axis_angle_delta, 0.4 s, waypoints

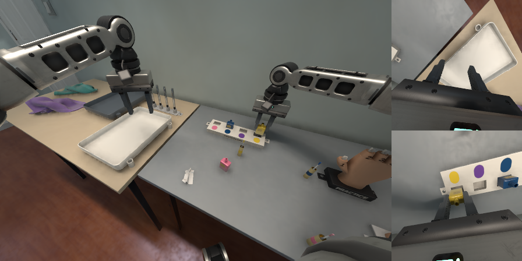R 449 -400 67, 0 0 -100, 67 74 0, 30. L 538 51 172, 0 0 -100, 17 98 0, 56. Base. Head -16 41. Camera 121 -23 406, 73 -21 -65, -27 -96 0

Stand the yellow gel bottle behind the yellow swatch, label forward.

right position: 0.0 0.2 -0.6; rotation: -0.27 -0.96 0.00 0.5; gripper: 2.0
base: 0.0 0.0 0.0
head: 0.1 0.0
